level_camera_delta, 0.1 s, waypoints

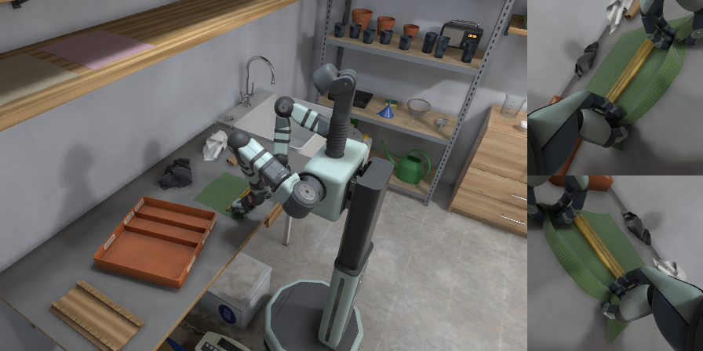R 21 1177 1328, -3 100 -2, -90 -2 43, 24, tips 14 26 103, 17 62 105, 3 65 104, -10 64 102. L -64 1177 1192, 1 100 2, 77 1 -64, 21, tips 14 -28 102, 18 -57 104, 4 -67 105, -10 -62 103. Base. Camera 2039, 2 62 78, 100 -3 0

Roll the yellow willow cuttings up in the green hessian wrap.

R502503500500500498484t500501497i500497500m500497500r500501500 L501503499499500499490t500502499i500499499m500505500 B500500500
